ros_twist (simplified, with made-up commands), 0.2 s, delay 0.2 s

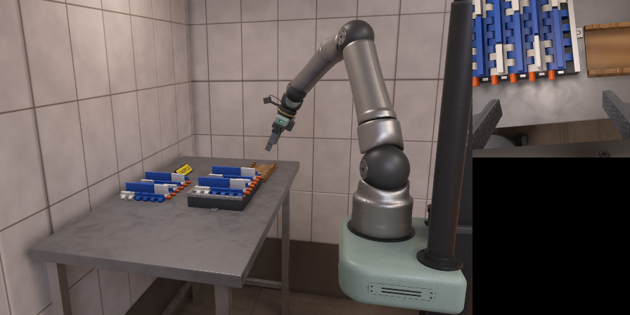R 400 -461 182, 42 -1 -91, -3 -100 0, 110. Base. Camera 149 1017 507, 25 -94 -24, -97 -25 -2

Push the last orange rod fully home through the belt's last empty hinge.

finished: true
